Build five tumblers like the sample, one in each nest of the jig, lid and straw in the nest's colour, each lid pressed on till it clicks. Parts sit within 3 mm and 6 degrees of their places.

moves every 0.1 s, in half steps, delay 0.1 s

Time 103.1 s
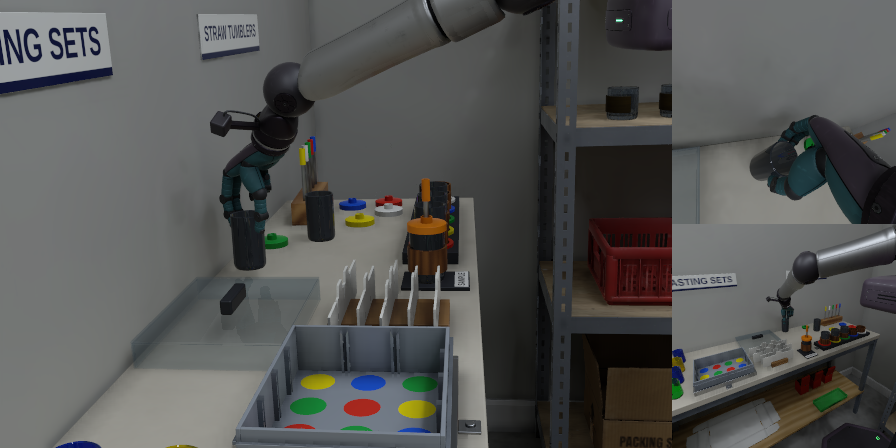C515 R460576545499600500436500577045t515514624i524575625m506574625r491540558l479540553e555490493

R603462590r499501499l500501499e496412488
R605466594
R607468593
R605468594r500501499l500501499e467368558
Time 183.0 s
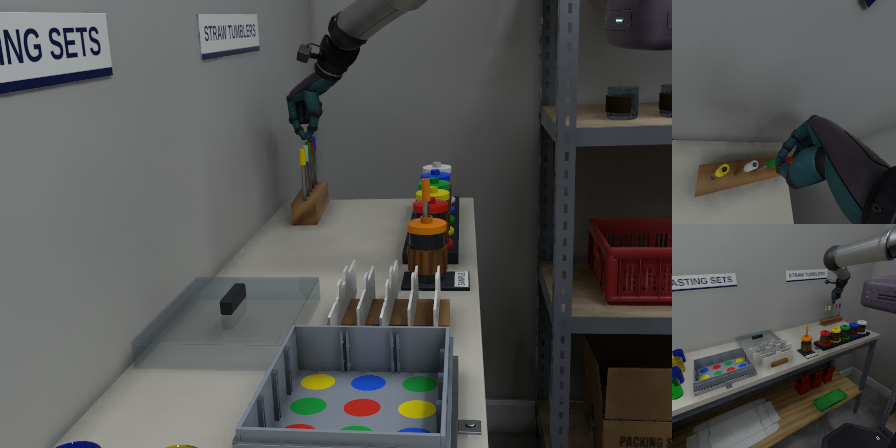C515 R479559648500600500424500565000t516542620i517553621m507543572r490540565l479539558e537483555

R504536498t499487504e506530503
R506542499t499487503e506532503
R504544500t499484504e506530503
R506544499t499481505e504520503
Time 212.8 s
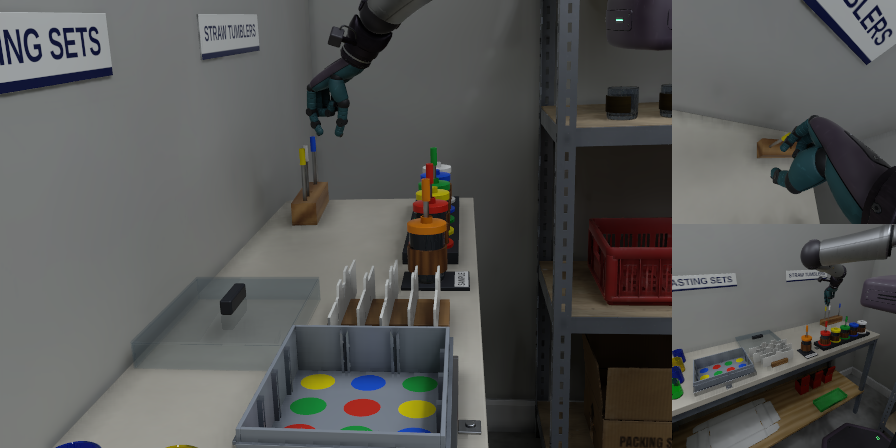C515 R490551613500600500418500558016t515525625i515569625m506544574r490540566l479539559e542480515

R434518589500500500500e479518608
R455528562e489520578
R475532534e495520547
R489524513e499516523
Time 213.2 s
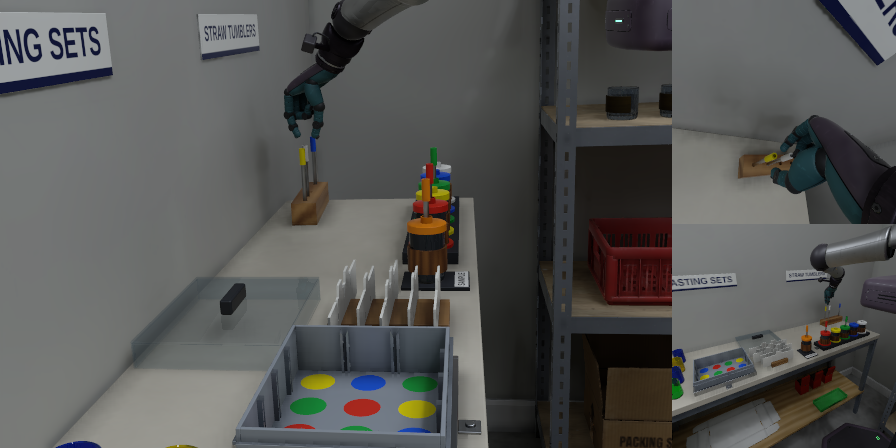C515 R479554627500600500418500557016t515525625i515569625m506544574r490540566l479539559e537482533

Re500510509
hold
hold
hold
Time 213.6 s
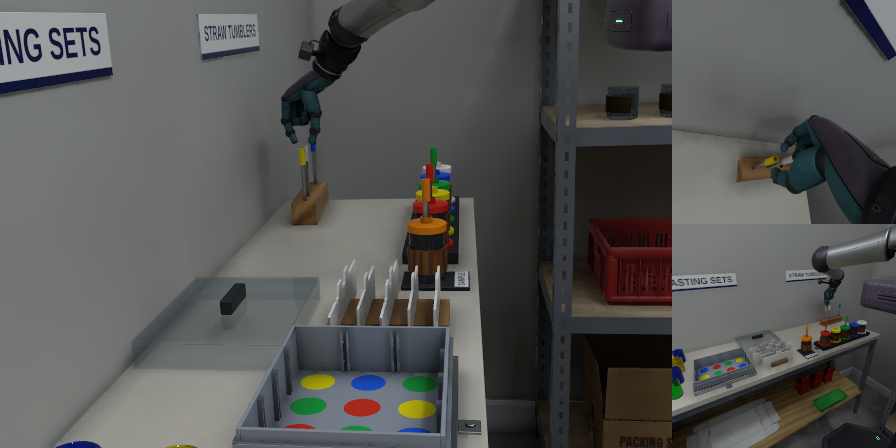C515 R478557628500600500418500558016t515525625i515569625m506544574r490540566l479539559e537484536

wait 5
R502498499
hold
hold
R501500502t500504499i500498499
R498504505t501508498i501494499m500500498r500500498l500500498
R498510505t500503500i500499500m500499500r499500500l501500500
R498518505t500504499i500496499m500500498r500500499l500500499
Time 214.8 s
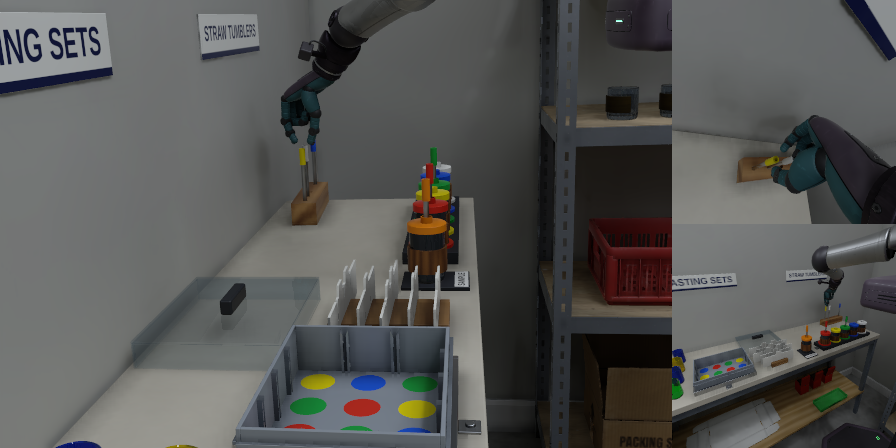C515 R478557628500600500418500558011t515529624i515567625m506544574r490540566l479539559e537484536

R499526503t500503499i500496499m500500497r500500497l500500498
R501532502t500499500i500501500m500500501r500500501l500500501
R501532502t500502500i500498500m500500501r500501500l501500500e503522510
R503530501t500502500m500500498r500501498l500501498e504524507
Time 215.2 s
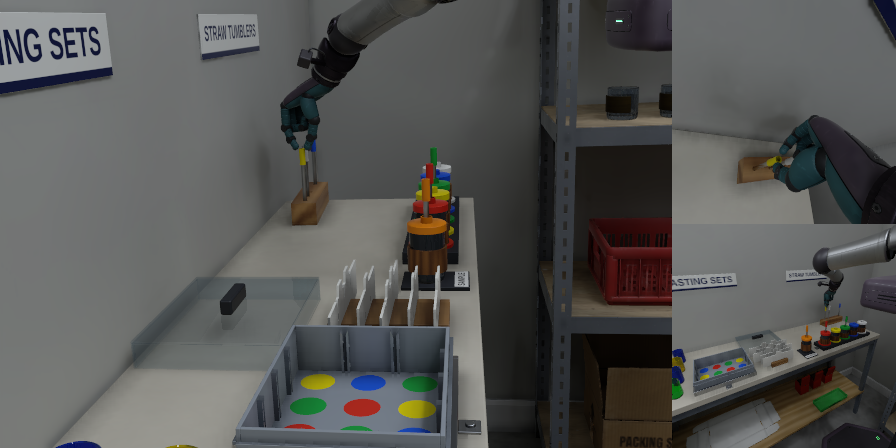C515 R478561628500600500418500558006t515533623i516563624m506543571r490540564l479539557e538486538

R503524501m500500497r500500497l501500497
R503516501t499495501i499502501m500500502r500500502l500500502
Rr500500502l500500502
Rm500500502r500500502l500500502
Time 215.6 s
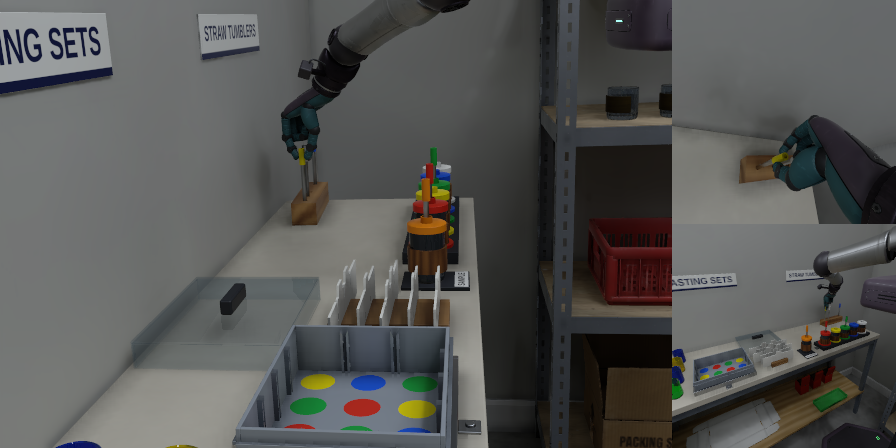C515 R477565628500600500418500557004t515533623i516562624m506543571r490540563l479539557e538489538

Rt500498500m500501502r500500501l500500501
hold
Rr500500501
hold
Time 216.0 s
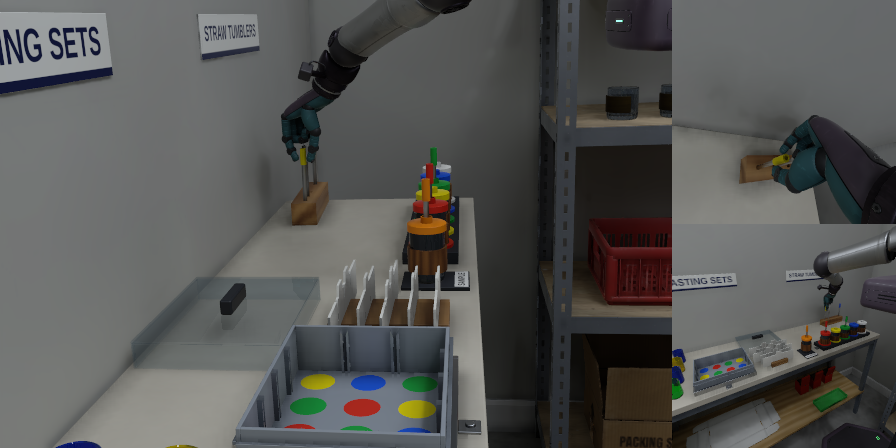C515 R477566628500600500418500558011t515528624i515565625m506544574r490540565l479539559e538489538

hold
hold
hold
hold
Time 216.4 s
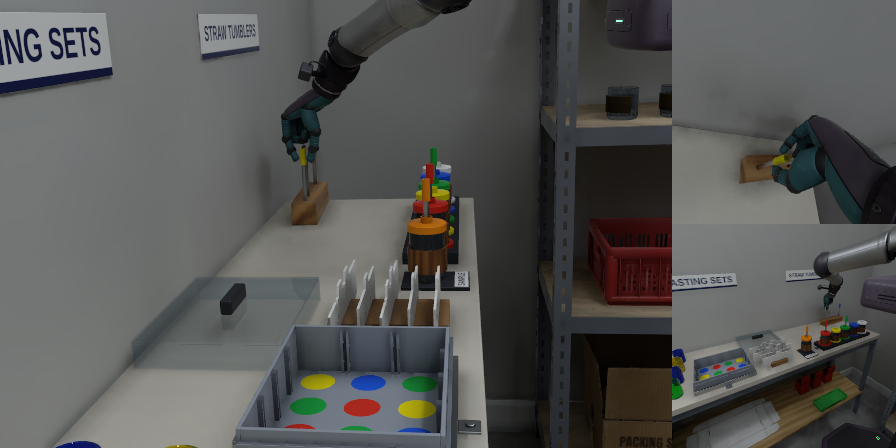C515 R477566628500600500418500558011t515528624i515565625m506544575r490540566l479539559e538489538

hold
R504498500t500504500i500496500
hold
Ri500495500
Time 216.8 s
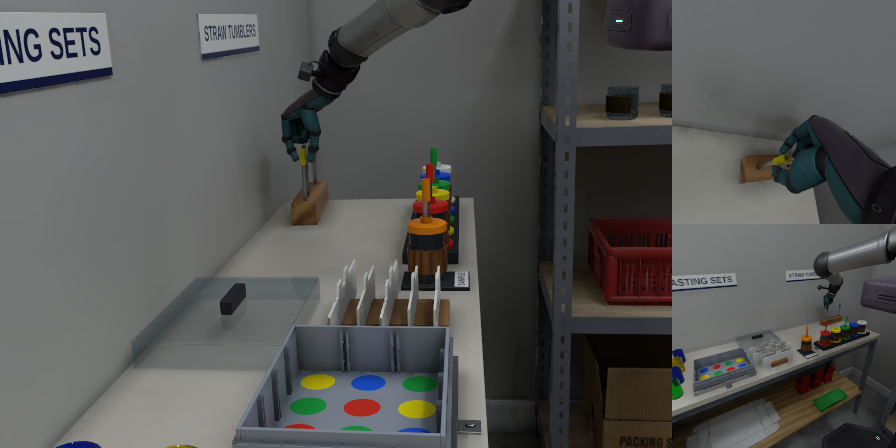C515 R478566628500600500418500558010t515529624i515564625m506544575r490540566l479539559e538489538

Rt500503500i500495500
Rt500503500i500495500
Rt500503500i501495500
Rt500499500i500498499
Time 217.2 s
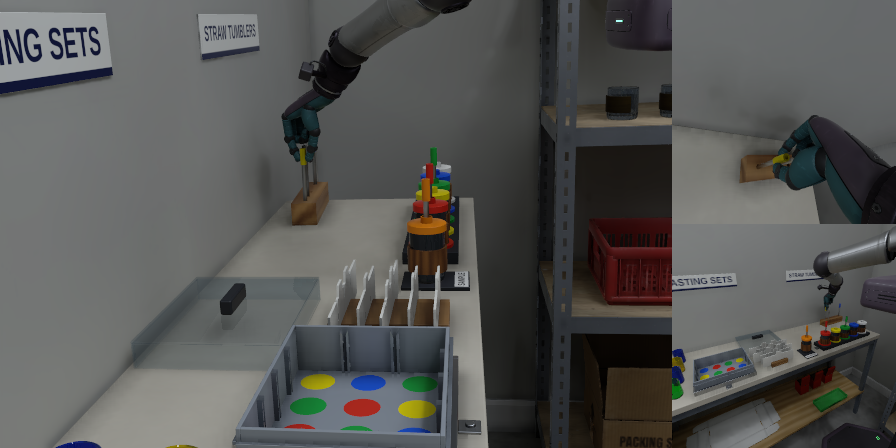C515 R478566628500600500418500557003t515533624i516559626m506544575r490540566l479539559e538489538

Rt501504499i501495498m500500498r500500499
Rt501506498i501494498m500500497r500500497l500500497
Rt501507498m500500497l501500497
Rm500500497r500500497
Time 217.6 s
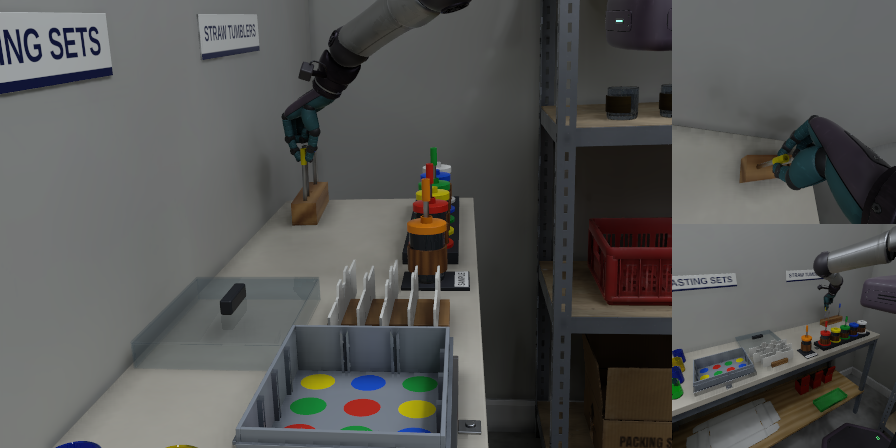C515 R478566628500600500418500558002t515533624i516557625m506544573r490540565l478539559e538489538

Rm500500497r500500497l501501498
R504488498m500500497l500500498
R504470498m500500497r500500497l500500498
R502446499
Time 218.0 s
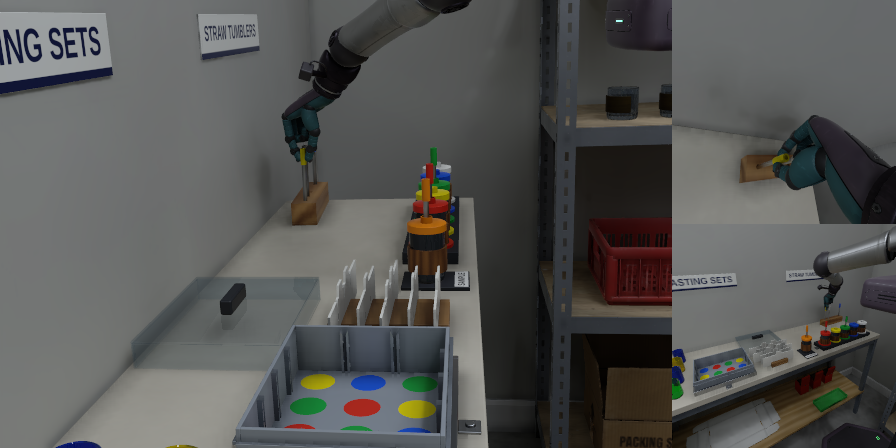C515 R478566628500600500418500558002t515534624i516557625m506544569r490540561l479540555e538489538

R503428501500502500500m500500497r500501498l500501498e494462492
R514420488e497460472
R541418470499504498500e502460447
R566424445499506498500r499501499e509458418
